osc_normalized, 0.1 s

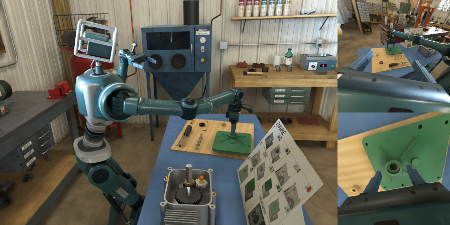R 625 -356 71, 0 0 -100, -73 -69 -1, 69. L 365 146 391, 41 -88 -24, -91 -39 -12, 110. Base. Camera -262 -1282 682, 44 82 -37, 88 -48 -4

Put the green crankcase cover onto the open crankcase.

[0.003, 0.001, -0.022, 0.000, 0.000, 0.000, -0.25, 0.000, 0.000, 0.000, 0.000, 0.000, 0.000, -1.00, 0.000, 0.000, 0.000]
